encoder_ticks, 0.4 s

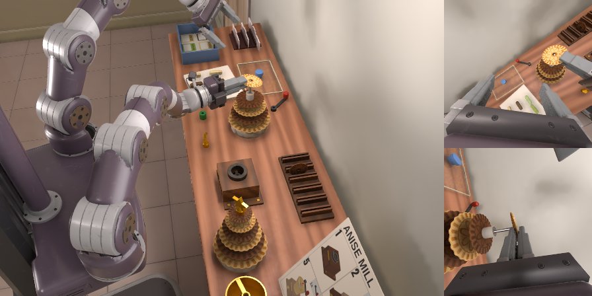R joints -54 65 21 52 60 -66 55, 583 234 204, 100 3 0, 0 0 100, 8. L joints 31 27 26 61 -136 -50 -118, 605 378 299, 58 -27 -77, -76 -52 -40, 94. Torso joints 777. Base. Camera 96 -701 1035, 27 63 -73, 90 -43 -3
1430,2787,2287,2642,2734,1294,2669,8,2399,2354,2343,2744,498,1481,707,94,777,0,0,2048

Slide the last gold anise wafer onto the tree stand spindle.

1430,2797,2285,2636,2733,1293,2671,9,2399,2354,2343,2744,498,1481,707,94,777,0,0,2048
